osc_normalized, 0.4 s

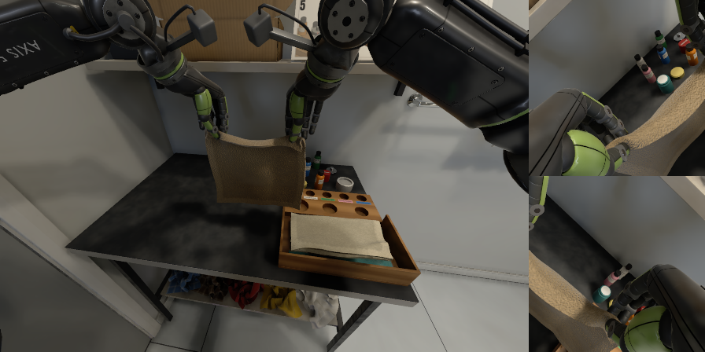R 470 3 293, 0 6 -100, 98 21 1, 1, tips 16 45 122, 20 61 126, 4 61 125, -12 55 121, -27 57 109. L 466 172 292, -1 -7 -100, -97 24 -1, 0, tips 18 -45 122, 22 -60 126, 4 -59 125, -13 -53 122, -28 -55 109. Base. Head 8 35. Camera 109 14 445, 81 11 -58, 14 -99 0

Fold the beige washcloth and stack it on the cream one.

[-0.142, -0.384, 0.046, 0.002, 0.008, 0.000, 1.00, 0.000, 0.000, 0.000, 0.000, 0.000, 0.000, 0.000, 0.000, 0.000, 0.000, 0.000, 0.000, 0.000, 0.000, 0.000, -0.150, -0.382, 0.044, 0.000, 0.000, 0.000, 1.00, 0.000, 0.000, 0.000, 0.000, 0.000, 0.000, 0.000, 0.000, 0.000, 0.000, 0.000, 0.000, 0.000, 0.000, 0.000, 0.000, 0.000, 0.000, 0.000, 0.000]
